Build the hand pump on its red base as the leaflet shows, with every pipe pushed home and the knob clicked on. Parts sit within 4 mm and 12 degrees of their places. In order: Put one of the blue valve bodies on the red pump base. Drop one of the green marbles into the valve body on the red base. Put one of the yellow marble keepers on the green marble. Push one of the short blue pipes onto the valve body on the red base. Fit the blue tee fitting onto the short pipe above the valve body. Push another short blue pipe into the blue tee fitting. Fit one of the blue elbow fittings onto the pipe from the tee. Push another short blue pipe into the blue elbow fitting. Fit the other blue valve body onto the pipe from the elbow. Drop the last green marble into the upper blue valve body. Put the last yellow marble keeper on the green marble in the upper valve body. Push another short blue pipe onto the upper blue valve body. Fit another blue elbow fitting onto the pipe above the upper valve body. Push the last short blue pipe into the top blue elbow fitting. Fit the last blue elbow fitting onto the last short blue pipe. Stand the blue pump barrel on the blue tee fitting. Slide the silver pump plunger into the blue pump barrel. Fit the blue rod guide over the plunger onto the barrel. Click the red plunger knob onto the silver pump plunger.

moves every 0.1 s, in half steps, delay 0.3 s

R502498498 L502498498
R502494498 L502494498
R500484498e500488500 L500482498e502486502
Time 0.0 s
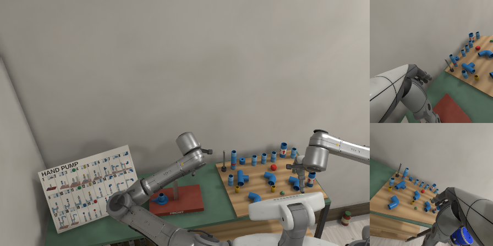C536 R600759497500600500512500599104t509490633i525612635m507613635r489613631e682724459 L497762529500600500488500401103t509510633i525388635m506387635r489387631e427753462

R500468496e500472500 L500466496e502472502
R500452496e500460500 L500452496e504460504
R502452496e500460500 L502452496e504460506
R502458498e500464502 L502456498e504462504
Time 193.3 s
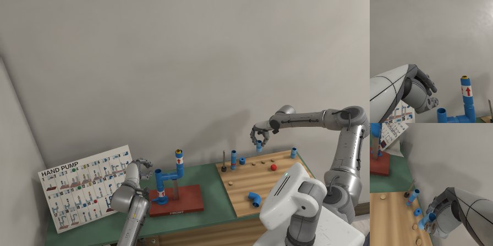C536 R576780584500600500420500560018t516533634i526567635m507568635r489546560e645696504 L447753515546559566528561426012t516463634i526436635m506435635r489456571e429761377

R413440454500480500500t500518494i499491497
R413440454500480502500t501520493i499489496
R411440452500478502500t501520493
R411440452500476500500t500521493i498490497e448482517
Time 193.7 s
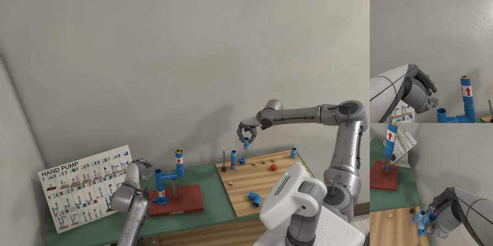C536 R557767574500600500414500552018t516533634i525567635m507568635r489546560e641690505 L447753515545559566528561426012t516463634i526436635m506435635r489456571e429761377

R411440452500476500500t500514496i498494498m500493497e442478516
R411442454500476500500t500514496
R411444454500476500500t500514496
R409444451500476500500t500514496
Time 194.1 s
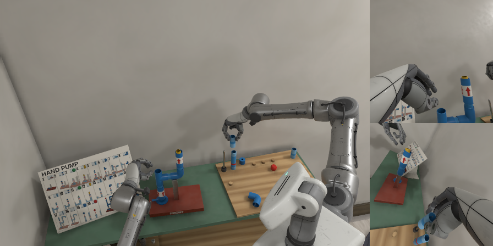C536 R537754564499600500406499535018t516533634i526567635m507568635r489546560e631685508 L447754515545560566528561426012t516463634i526436635m506435635r489456571e429761377

R411444452500476502500t500514496
R411446452500476502500t499514496e424486512
R409446451500478500500t499514496
R407448451500480500500t499514496
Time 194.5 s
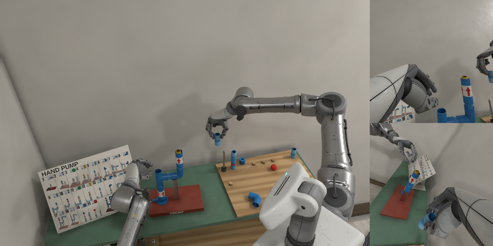C536 R520744555500600500402500520019t516533634i526567635m507569635r489546560e622684510 L447753515545560566528561426012t516463634i526436635m506435635r489456571e429761377

R407452451500480500500t499514496
R407456451500482502500t499514496e408490499
R413464452500484502500t499514496
R423478456500488500500t499514496
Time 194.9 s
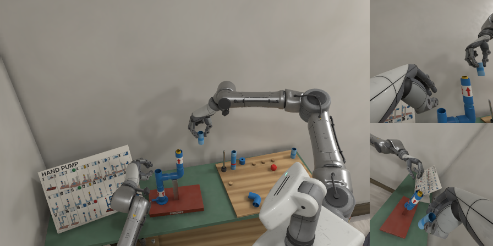C536 R498732544499600500400499502019t516533634i526567635m507568635r489546560e603680511 L447754515545559566528561426012t516463634i526436635m506435635r489456571e429761377

R443496468500492500500t499515495i499493498m499492497
R470512483502496502500t499515495
R492518494502498502500t500516495i499492498
R502512496t499516496
